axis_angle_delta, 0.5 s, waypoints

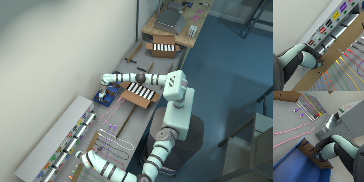R 646 -37 64, 2 3 -100, 15 99 4, 6, tips 12 30 105, 20 49 105, 6 49 106. L 516 483 242, 0 0 -100, -99 10 0, 0, tips 13 -34 104, 20 -46 106, 6 -44 105. Base. Camera 156 661 1348, 15 -56 -81, -95 -31 3

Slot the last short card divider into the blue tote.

right position: -0.1 0.0 0.5; gripper: 1.4; thumb: 0.0 -0.4 0.0; index: 0.0 0.3 0.0; middle: 0.0 0.4 0.0
left position: 0.0 0.0 0.0; gripper: 0.0; thumb: 0.1 -0.9 -0.3; index: 0.0 0.4 -0.2; middle: 0.0 0.5 -0.2
